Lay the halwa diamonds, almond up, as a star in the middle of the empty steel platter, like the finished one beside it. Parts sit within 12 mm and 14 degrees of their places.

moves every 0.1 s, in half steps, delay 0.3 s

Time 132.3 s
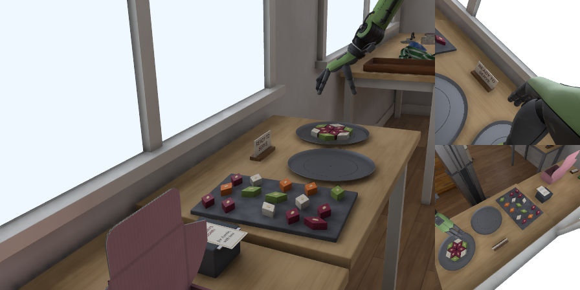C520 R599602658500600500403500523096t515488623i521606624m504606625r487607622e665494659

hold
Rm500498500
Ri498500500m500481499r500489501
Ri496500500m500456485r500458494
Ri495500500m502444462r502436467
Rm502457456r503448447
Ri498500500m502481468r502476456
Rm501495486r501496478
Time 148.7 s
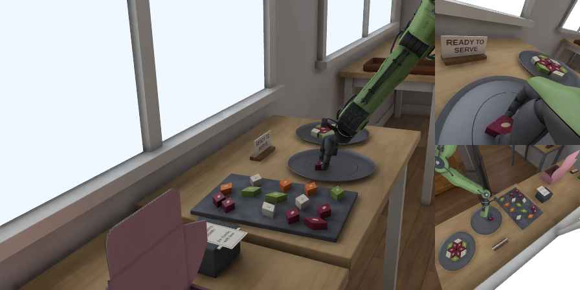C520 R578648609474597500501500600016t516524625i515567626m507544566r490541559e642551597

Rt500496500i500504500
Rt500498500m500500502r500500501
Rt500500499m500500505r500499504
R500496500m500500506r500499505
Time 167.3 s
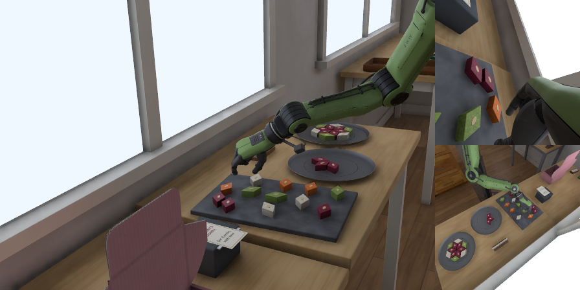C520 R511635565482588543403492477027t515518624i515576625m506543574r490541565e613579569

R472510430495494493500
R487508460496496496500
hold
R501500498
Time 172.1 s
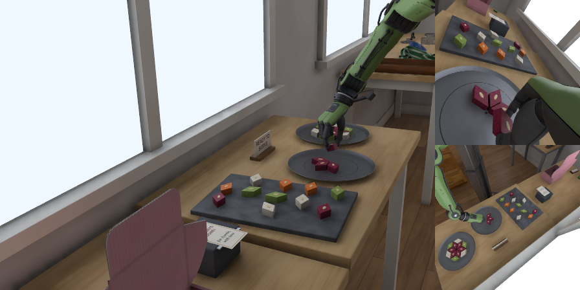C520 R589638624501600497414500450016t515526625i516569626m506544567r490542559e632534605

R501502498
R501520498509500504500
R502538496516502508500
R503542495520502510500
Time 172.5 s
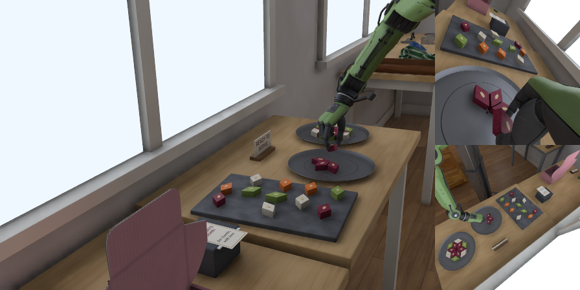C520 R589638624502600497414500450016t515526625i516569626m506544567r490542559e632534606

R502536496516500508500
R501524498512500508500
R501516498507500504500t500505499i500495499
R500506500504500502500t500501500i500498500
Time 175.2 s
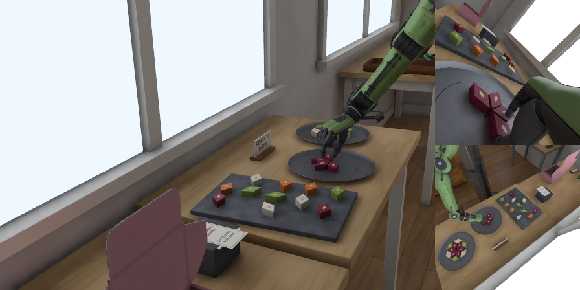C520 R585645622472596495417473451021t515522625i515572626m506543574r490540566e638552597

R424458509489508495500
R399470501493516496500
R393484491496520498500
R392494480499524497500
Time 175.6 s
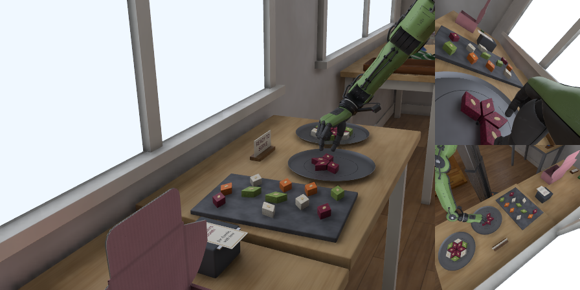C520 R583639623475596488416473452024t515520625i515574626m506543574r490540566e635547600

R394498470499526497500
R397500460500528500500
R401500453500530500500
R409500446502530501500
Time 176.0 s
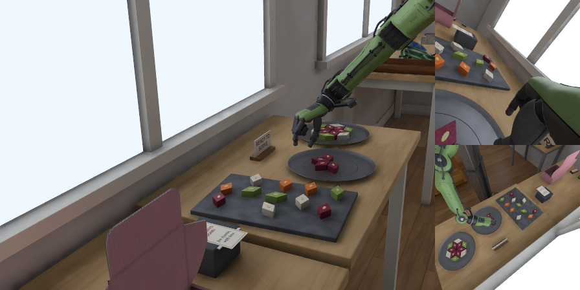C520 R561635622476596488410473465027t515518625i515576626m506543574r490540566e627544601

R419500442502530501500
R427500439501532503500
R431500437500534504500
R433500433499536506500
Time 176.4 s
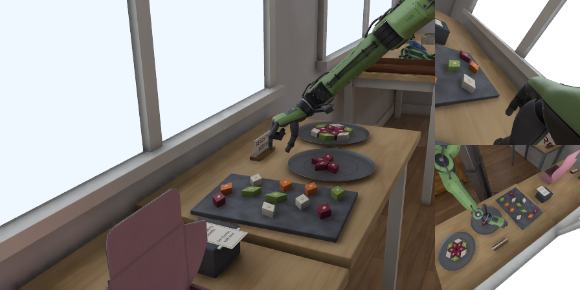C520 R541635612475597493405474484027t515518625i515576626m506543574r490540566e623545601

R432500430499536506500
R430500425498538504500
R428502420496538500500
R427500417491536496500
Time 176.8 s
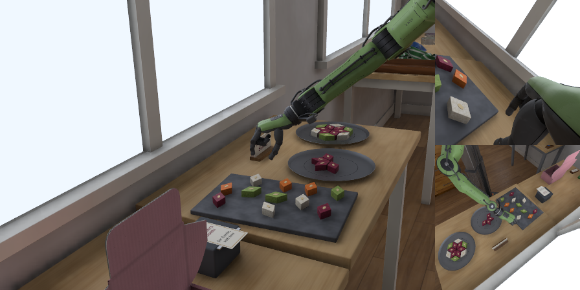C520 R526634599471596499404471507027t515518625i515576626m506543574r490540566e622552597

R428500415488534492500
R429498413486532488500
R435500412482528487500
R443500409479524485500
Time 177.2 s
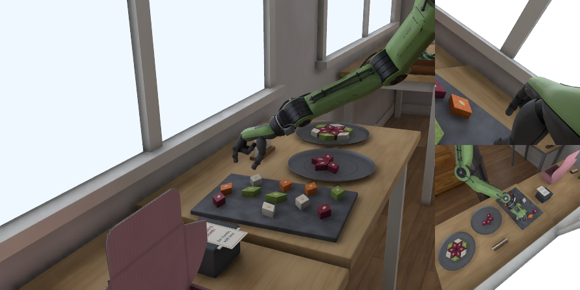C520 R512635583471596503410472533027t515518625i515576626m506543574r490540566e616569583

R452504409479522485500
R464506420480518486500
R476510437484514488500
R487508462490508493500
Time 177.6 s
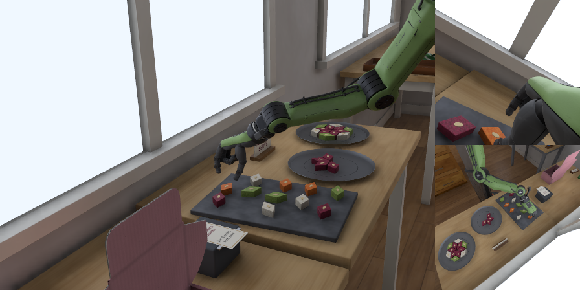C520 R499635564480598496417485554027t515518625i515576626m506543574r490540566e602579563

hold
hold
hold
hold
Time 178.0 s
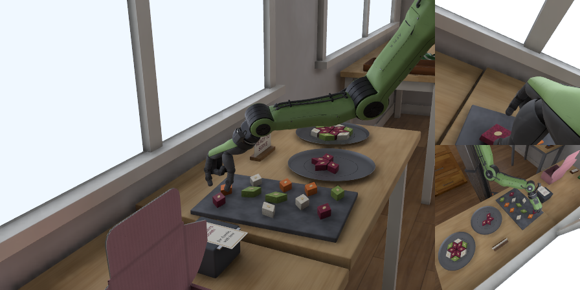C520 R493636550488598486422499563027t515518625i515576626m506543574r490540566e592580551

hold
R499502502
hold
hold
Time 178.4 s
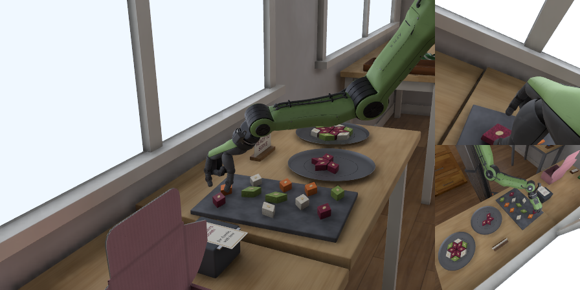C520 R493636550488598486422500563027t515518625i515576626m506543574r490540566e592580551

hold
R500524500497500501500
R502546501495500502500t500507500i500495500
R503548499494500504500i500494500
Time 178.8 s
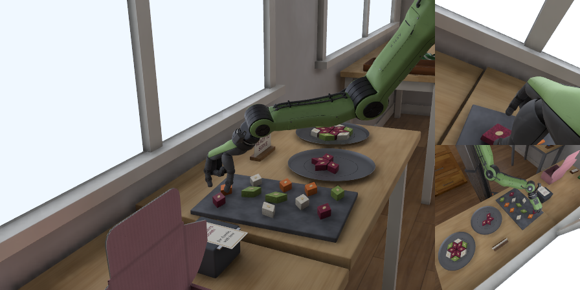C520 R493637551488598486422499563027t515518625i515576626m506543574r490540566e592580551

R502532501t500507499i500493499
R502516501t500506499i500493499
R500504500499500502500t500505500i500494500
Rt500503499i500497499r500500499
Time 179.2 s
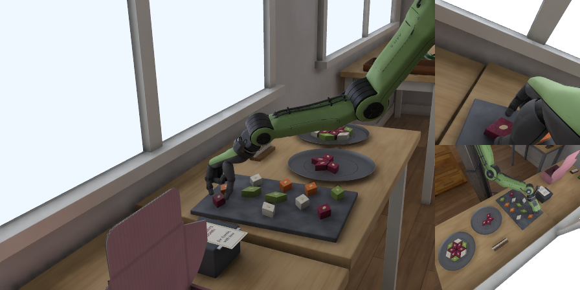C520 R493644550487598483422500563020t515523625i515572626m506543574r490540566e592581550

Rt500505499i500495499m500500497r500500497
hold
Rt501507499i501493499m500500497r500500497
R500496500m500500497r500500497
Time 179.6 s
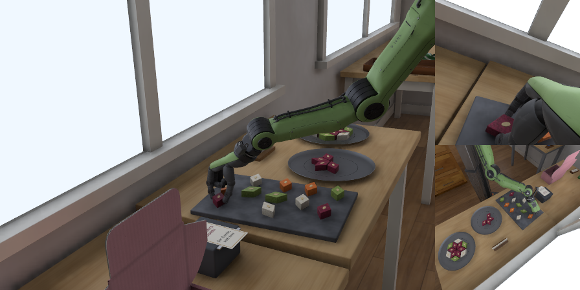C520 R493645550486597482422500563016t515525625i515569626m506543574r490540566e592581549

R501476503503502499500
R507456508504504497500t500507499m500500497r500500497
R528450534505512498500
R554458558505522498500
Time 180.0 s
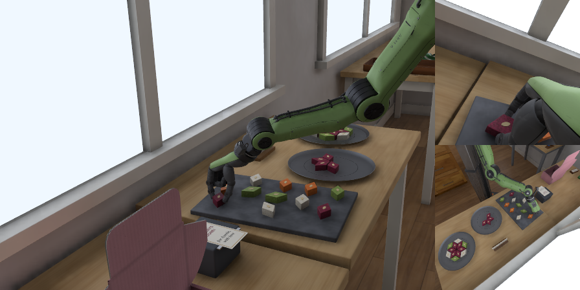C520 R493645550486597482422500563015t515526625i515569626m506543570r490541562e592581549

R570470575504526500500m500501499r500501499
R578484577504528500500
R583496575504526500500
R585498571504526500500
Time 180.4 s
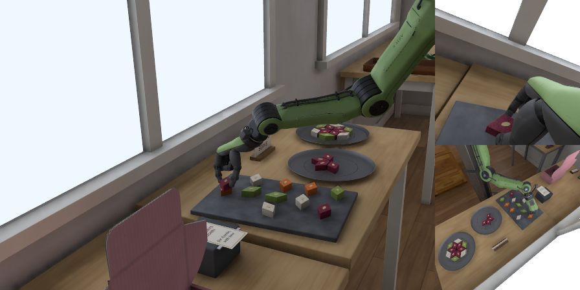C520 R501636559485598488430498571015t515526625i515569626m507543567r490541559e597581557

R587500572505524503500
R588500571505524503500
R589500569505522503500
R590500565505522503500
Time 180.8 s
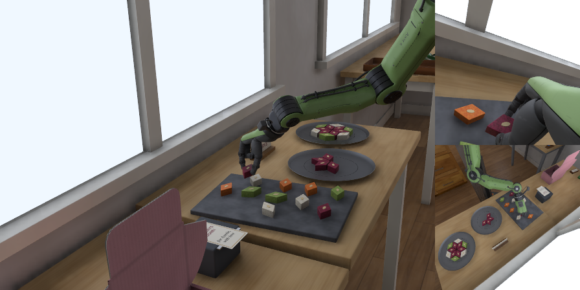C520 R518634575483598494444495583016t515526625i515569626m507544567r490541559e611577572

R593500564505522503500
R594500562505522503500
R595500561504522502500
R595502556503522504500
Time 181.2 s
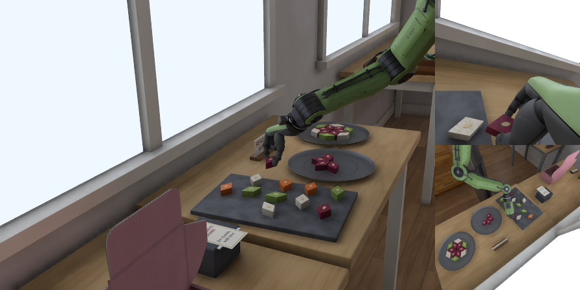C520 R539634591480598501460491591016t515526625i515569626m507544567r490541559e625563589

R598502555501522503500
R599502552501522503500
R601500548502524501500
R604502543502526501500
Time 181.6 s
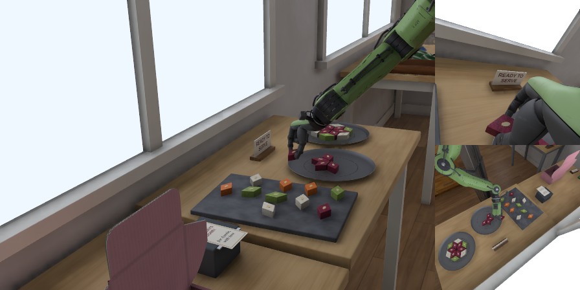C520 R556634602478597506473488596016t515526625i515569626m507544567r490541559e630552597

R604510538499528502500
R600518532497526501500
R588526526493520501500
R570528517489512499500
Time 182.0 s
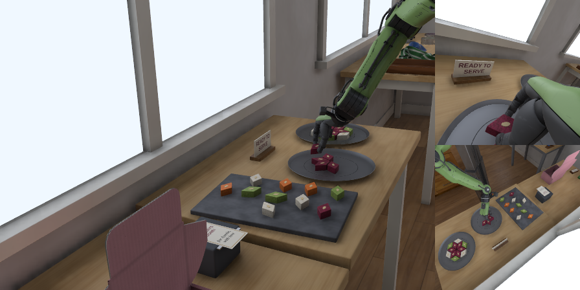C520 R576634613478597510490487599016t515526625i515569626m507544567r490541559e633538604

R540520509491506500500
hold
R503502499
hold
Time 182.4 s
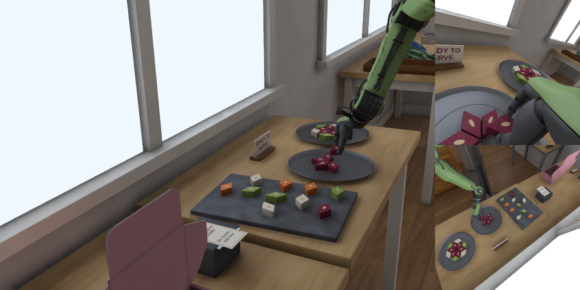C520 R593639618478597508502493600016t515526625i515569626m507544567r490541559e638533605

R501504498498498499500
R500524500494498499500
R501544503489496499500
R501542503491498500500
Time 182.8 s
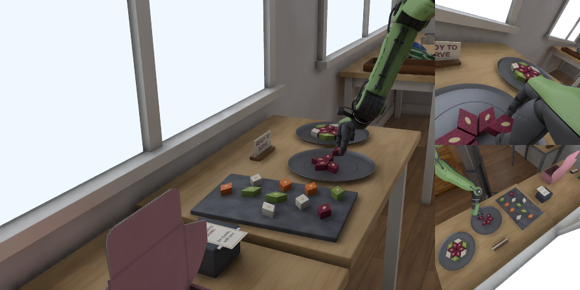C520 R593640618478597507503494600016t515526625i515569626m507544567r490541559e639533605

R500528500496498500500t501505499i500495499
Rt500502500i500498500
Rt500499500i500501500
Rt500498500i501502500
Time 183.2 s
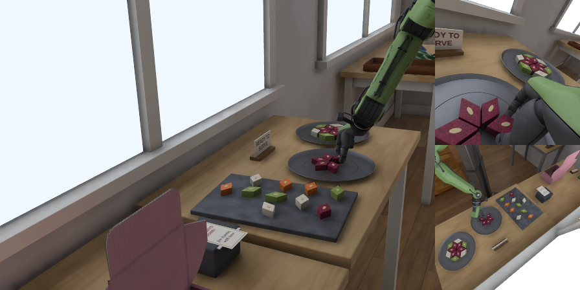C520 R594648618479598500501500600016t515526625i515569626m507544567r490541559e644541602

R500500500500500500500t500496500i500503500
Ri500503500
Rt500497500i500501500m500500502r500500502
Rm500499504r500499504
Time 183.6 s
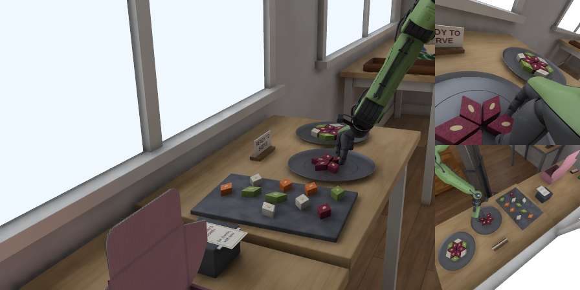C520 R593648618479598500501500600018t515524625i516571626m507544567r490541559e644541601

Ri500499500m500499505r500499505
Rt500500499m500500505r500499505
Rt500501500
Rm500500502
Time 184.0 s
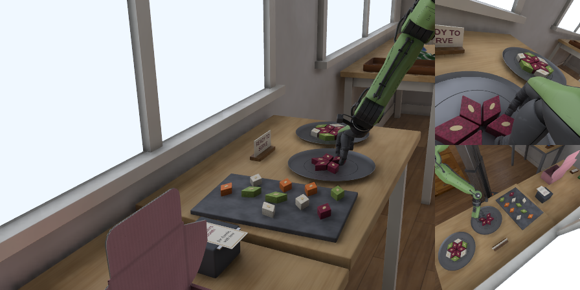C520 R593648618479598500501500600022t515521625i516573626m507544569r490541561e644541601

Rr500500501
R500496500m500500501
R500480500501500503500
R496460494504498502500t500497500i500503500
R480450468508492497500t500496500i500504500
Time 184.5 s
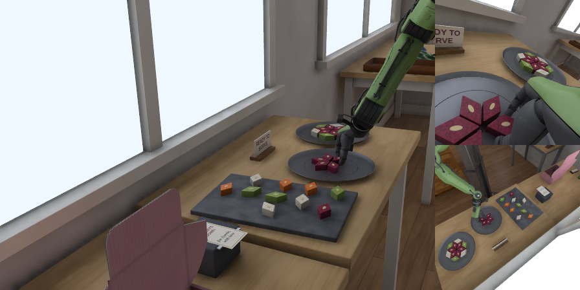C520 R593648618479598500501500600021t515522625i515572626m507544574r490540566e644541601

R462450437513484491500
R461458416511476487500
R469468409504470484500
R483482413495466482500
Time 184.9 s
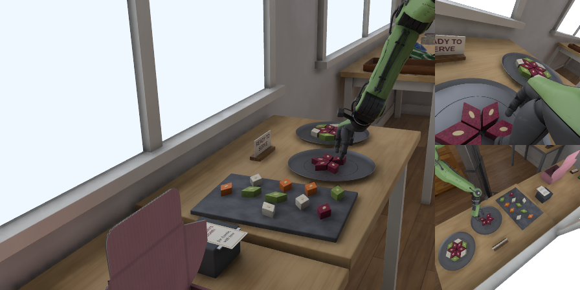C520 R591640614479598503497496600025t515519625i515575626m507544574r490540566e638534605

R489494419492466485500
R495500426489466486500
R495500428488466487500
R496500431487464489500
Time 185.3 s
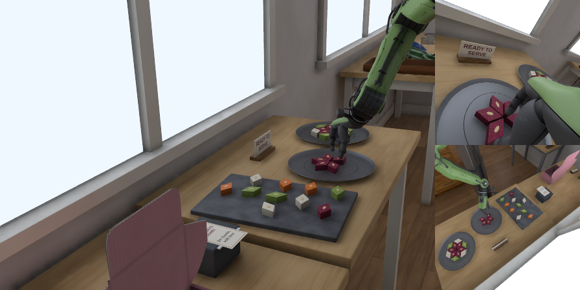C520 R586635598489599503478495597027t515518625i515576626m507544574r490540566e638536604

R495500433488464492500
R495502435488464492500
R493502434490464493500
R487500431491462496500
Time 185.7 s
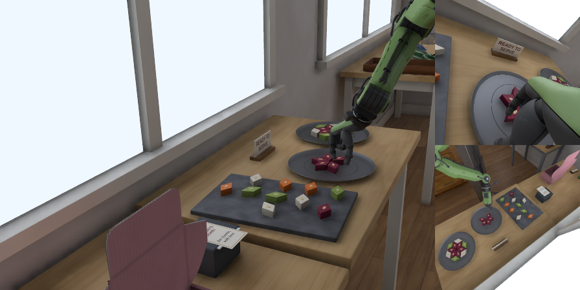C520 R585634583499600494455505589027t515518625i515576626m507544574r490540566e640539603

R483500431492462498500
R477500430496462500500
R472500430497462501500
R468500430498462504500
